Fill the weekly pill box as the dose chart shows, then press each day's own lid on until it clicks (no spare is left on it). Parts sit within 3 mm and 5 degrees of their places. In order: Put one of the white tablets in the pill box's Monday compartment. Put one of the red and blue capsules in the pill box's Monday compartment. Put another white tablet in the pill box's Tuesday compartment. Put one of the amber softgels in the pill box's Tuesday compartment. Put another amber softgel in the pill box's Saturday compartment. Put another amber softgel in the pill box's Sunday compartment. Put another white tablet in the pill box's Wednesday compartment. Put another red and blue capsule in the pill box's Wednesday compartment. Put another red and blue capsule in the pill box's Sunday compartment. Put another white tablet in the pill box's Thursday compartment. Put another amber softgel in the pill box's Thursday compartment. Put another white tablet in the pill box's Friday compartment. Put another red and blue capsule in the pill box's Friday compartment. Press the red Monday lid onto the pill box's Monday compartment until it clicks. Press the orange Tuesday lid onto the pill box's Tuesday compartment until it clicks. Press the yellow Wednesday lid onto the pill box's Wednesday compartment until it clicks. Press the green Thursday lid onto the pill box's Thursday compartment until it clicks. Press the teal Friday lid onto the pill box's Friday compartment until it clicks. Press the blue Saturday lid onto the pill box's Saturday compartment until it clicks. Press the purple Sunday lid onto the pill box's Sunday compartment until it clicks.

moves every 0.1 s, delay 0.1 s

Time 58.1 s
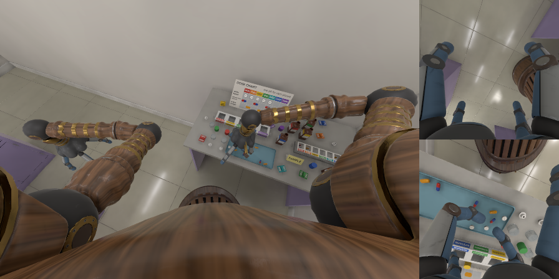C564 R544693335501600500430501571029t500476663i646500657m500524663r358500661e641587324 L332691321500600500567500574195t500610679i610500679m500390679r390500679e435636324

Re497501502
R500500500500500500500
hold
hold
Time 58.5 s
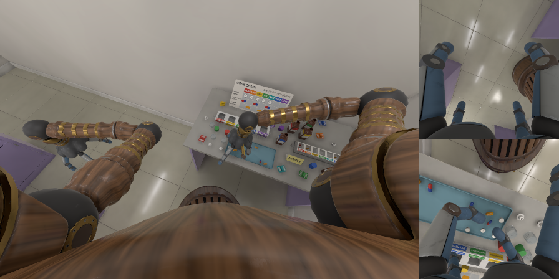C563 R542695335500600500430500572029t500476663i646500657m500524663r358500661e640589325 L332692321500600500567500574195t500610679i610500679m500390679r390500679e434636324

hold
R501508499500501500500
R501518499
R500525498500501500500
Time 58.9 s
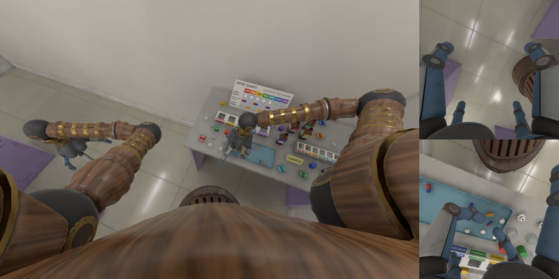C563 R543698335500600499431501572029t500476663i646500657m500524663r357500661e640590325 L332692322500600500567500574195t500610679i610500679m500390679r390500679e434636324

R500526498
R500520499
R500512499
hold
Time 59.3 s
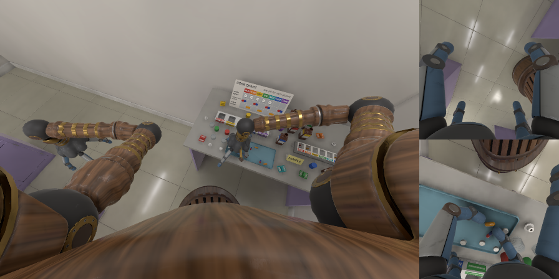C563 R542708335500600499431501573029t500476663i646500657m500524663r357500661e638597324 L332692321500600500567500574195t500610679i610500679m500390679r390500679e434636324

hold
R500501499500501500500t500503500m500498500r497500497
Rt500505500m500495500
Rt500505500
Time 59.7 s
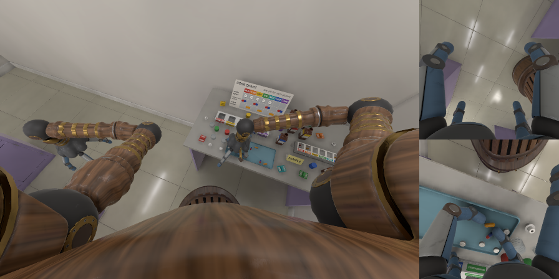C563 R542708335500600499432500573027t500477663i646500657m500524662r358500661e638598324 L332692322500600500567500574195t500610679i610500679m500390679r390500679e434636324

Rt500505500m500495500r496500496
Rt500505500m500495500
Rt500505500
Rt500505500m500496500
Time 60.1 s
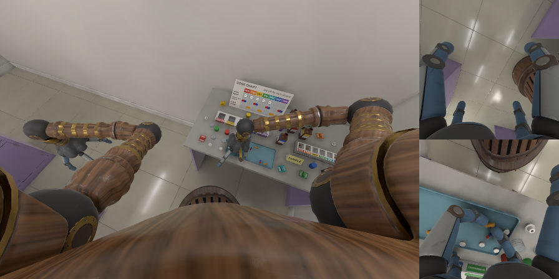C563 R542708335500600499432500573014t500484663i646500657m500518662r359500662e638598324 L332692322500600500567500574195t500610679i610500679m500390679r390500679e434636324

Rt500505500m500495500
Rt500501499i499500501m500498499r496500496
Rt500501499i496500503m500497499r499500499
Rt500501499i495500504r501500500
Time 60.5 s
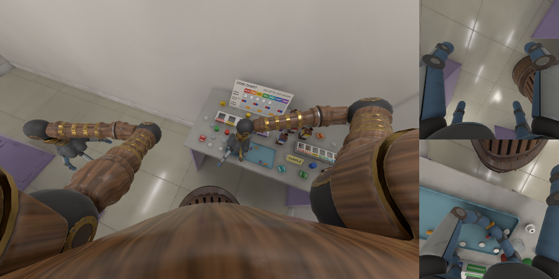C563 R542708335500600499432500573007t500488662i645500658m500515662r359500662e638598323 L332692322500600500567500574195t500610679i610500679m500390679r390500679e434636324

Ri495500505r501500500
Ri496500503
Ri494500505r498500498
R501499498i492500506
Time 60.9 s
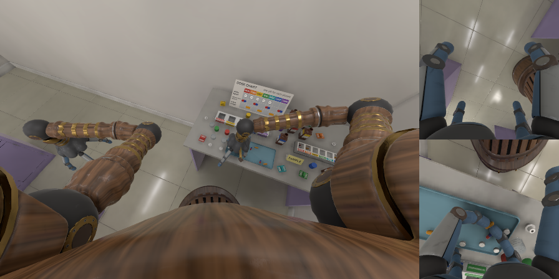C563 R542708335500600500432500573006t500488662i639500663m500514662r365500667e638598323 L332692322500600500567500574195t500610679i610500679m500390679r390500679e434636324

R501496498e500495503
R500491499i495500503
R500484500r496500497
R500479499
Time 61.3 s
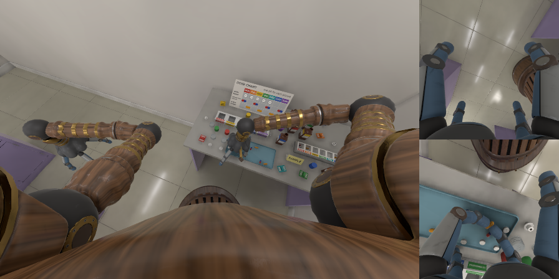C563 R543706335500600499432501573006t500488662i632500668m500514662r367500668e638596324 L332691321500600500567500574195t500610679i610500679m500390679r390500679e434636324

R500480499
R500485499
R500492500
hold
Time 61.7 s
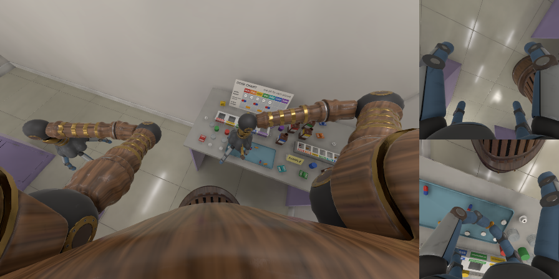C563 R543698335500600500432500573006t500488662i631500668m500514662r366500667e640592324 L332691322500600500567500574195t500610679i610500679m500390679r390500679e434636324

hold
hold
hold
R508496496500502500500
R519493494500504500500
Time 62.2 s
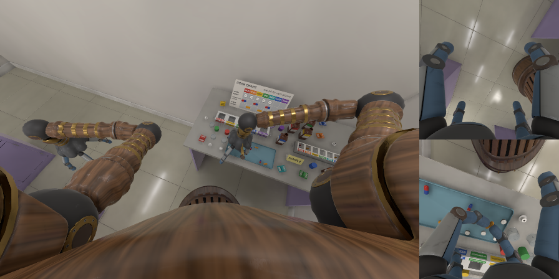C563 R543698335500600499432501573006t500488662i631500668m500514662r366500667e640591324 L332691321500600500567500574195t500610679i610500679m500390679r390500679e434636324

R531489492500506500500e525483477
R541486490500508500500e532478467
R547484488500510500500e534474460
R549484487500511500500e533473455
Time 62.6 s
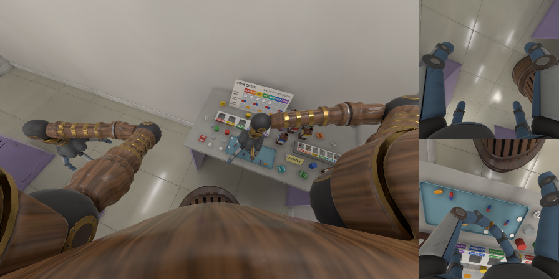C563 R558693331500600499440500580006t500488662i631500668m500514662r366500667e650585314 L332691321500600500567500574195t500610679i610500679m500390679r390500679e434636324

R549483488500511500500e530470453
R548483488500511500500
R549486489500511499500
R550489488500511499500
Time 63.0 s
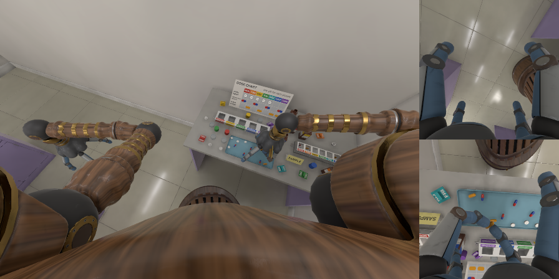C563 R579686326500600500455500589006t500488662i631500668m500514662r366500667e664572292 L332691322500600500567500574195t500610679i610500679m500390679r390500679e434636324

R551491489500512500500
R551492489500513500500e511473451 Le499500500
R551492490500513499500e507473456
R550492490500513499500e504475458
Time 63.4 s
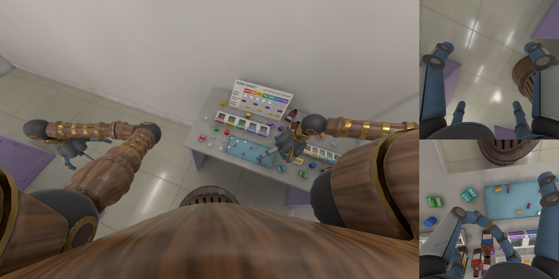C563 R602682322500600500472500596006t500488662i631500668m500514662r366500667e671560268 L331691322500600500567500574195t500610679i610500679m500390679r390500679e434636324

R551493490500514499500
R551493490500514499500
R551493491500515500500
R551493491500515500500e496482473
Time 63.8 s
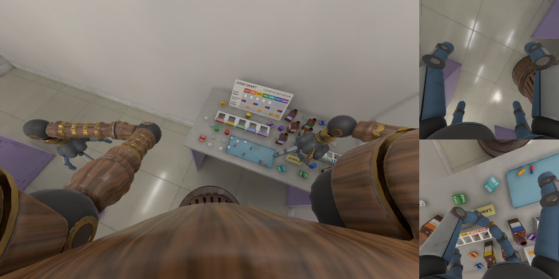C563 R625679318500600500493500600006t500488662i631500668m500514662r366500667e672550249 L331691322500600500567500574195t500610679i610500679m500390679r390500679e434636324

R551493492500516499500e495470487
R551493493500516499500e495472491
R551493494500517499500e496485486
R552493494500518500500m499498498e497492485
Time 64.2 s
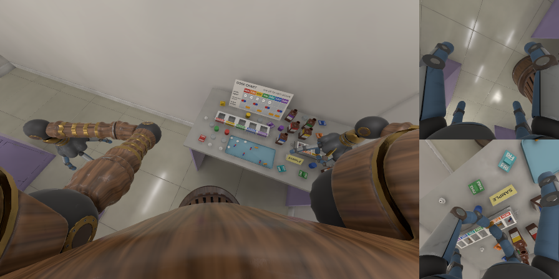C563 R648677315500600499518501598006t500488662i631500668m500514662r366500667e670540240 L331692322500600500567500574195t500610679i610500679m500390679r390500679e434636324

R552494495500519500500e497490493
R552495496500520499500e498491500
R551497498500522499500m500498499e499495502
R550501500500523499500e502506503
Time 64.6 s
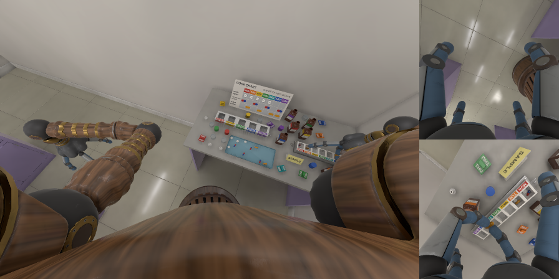C563 R671675314499600499546501589006t500488662i631500668m500514662r366500667e669536236 L331691322500600500567500574195t500610679i610500679m500390679r390500679e434636325

R547512502500523499500e505519507
R543524504501523499500e507529512
R539533506500523499500e507534516
R534537507500523499500e506536518
